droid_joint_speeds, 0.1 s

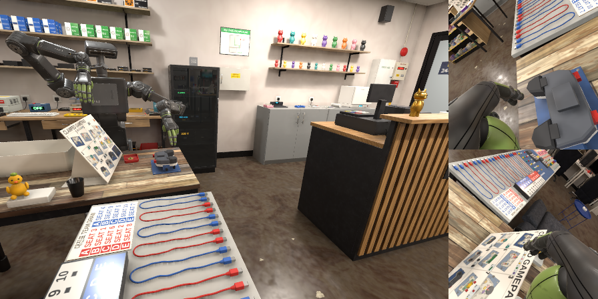R joints 142 24 -114 116 96 -68 87, 424 -45 1107, 0 0 -100, 100 0 0, 96, tips 15 -12 123, 21 106 124, 4 106 125, -13 107 122, -28 104 102. L joints 41 58 -40 106 41 -76 48, 526 339 873, 1 -1 -100, -98 -22 -1, 96, tips 15 12 123, 24 -106 124, 6 -106 125, -10 -40 66, -22 -39 59. Torso joints 380. Base. Camera 1749 125 1244, -85 41 -32, 42 91 4

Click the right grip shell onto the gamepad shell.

[0.00, 0.00, 0.00, 0.00, 0.00, 0.00, 0.00, 0.00, 0.000, 0.000, 0.000, 0.000, 0.000, 0.000, 0.000, 0.000, 0.000, 0.000, 0.000, 0.000, 0.000, 0.000, 0.000, 0.11, 0.00, 0.05, 0.04, 0.06, -0.16, 0.01, 0.00, 0.000, 0.000, 0.000, 0.000, 0.000, 0.000, 0.000, 0.000, 0.000, 0.000, 0.000, 0.000, 0.000, 0.000, 0.000, -0.001, 0.000, 0.000, 0.00]
